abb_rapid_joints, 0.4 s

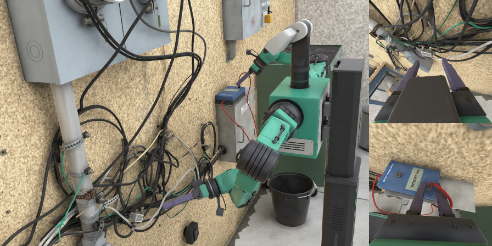R joints 52 102 -57 67 -47 56 -52, 470 -569 998, 71 9 -69, 13 -99 0, 26. L joints 39 96 -104 133 -38 -85 100, 385 403 857, 78 58 -24, 38 -73 -57, 60. Torso joints 674. Camera -192 1306 1550, 44 -82 -36, -89 -45 -8
T_ROB_R: MoveAbsJ [51.6,102.1,-56.6,66.6,-47.1,55.9,-51.6], vmax, fine, tool0;
T_ROB_R: g_MoveTo 26.3;
T_ROB_L: MoveAbsJ [39.3,95.8,-103.9,133.0,-38.2,-84.9,99.8], vmax, fine, tool0;
T_ROB_L: g_MoveTo 60.3;
Set_torso [674.0];

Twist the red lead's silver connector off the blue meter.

T_ROB_R: MoveAbsJ [24.3,118.7,-38.4,87.6,-73.0,35.7,13.3], vmax, fine, tool0;
T_ROB_R: g_MoveTo 26.4;
T_ROB_L: MoveAbsJ [39.3,95.8,-103.8,133.0,-38.0,-84.8,99.7], vmax, fine, tool0;
